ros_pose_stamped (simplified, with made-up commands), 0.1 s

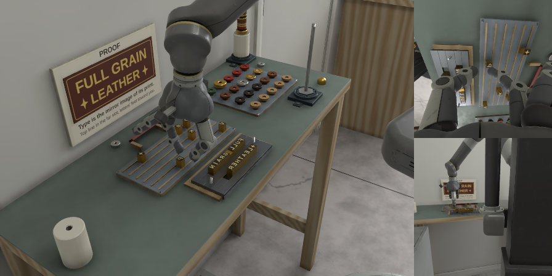R 464 441 69, 9 3 -100, 96 25 9, 20, tips 0 -23 176, 30 124 158, 0 21 178, -30 123 159. Base. Camera -170 885 631, 64 -51 -57, -64 -77 -3
pose: {position: {x: 0.4644, y: 0.4415, z: 0.0689}, orientation: {x: 0.610, y: 0.791, z: 0.037, w: 0.027}}
gripper: {position: 0.0202}
thumb: {thumb_x: 0.0000, thumb_y: -0.0230, thumb_z: 0.1756}
index: {index_x: 0.0303, index_y: 0.1241, index_z: 0.1576}
middle: {middle_x: 0.0000, middle_y: 0.0206, middle_z: 0.1784}
ring: {ring_x: -0.0303, ring_y: 0.1226, ring_z: 0.1589}
base: {forward: 0.0000, left: 0.0000, turn_left: 0.000}

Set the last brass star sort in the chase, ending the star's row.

pose: {position: {x: 0.5069, y: 0.4700, z: 0.0685}, orientation: {x: 0.607, y: 0.794, z: 0.031, w: 0.025}}
gripper: {position: 0.0207}
thumb: {thumb_x: 0.0000, thumb_y: -0.0228, thumb_z: 0.1760}
index: {index_x: 0.0303, index_y: 0.1240, index_z: 0.1576}
middle: {middle_x: 0.0000, middle_y: 0.0201, middle_z: 0.1776}
ring: {ring_x: -0.0303, ring_y: 0.1241, ring_z: 0.1568}
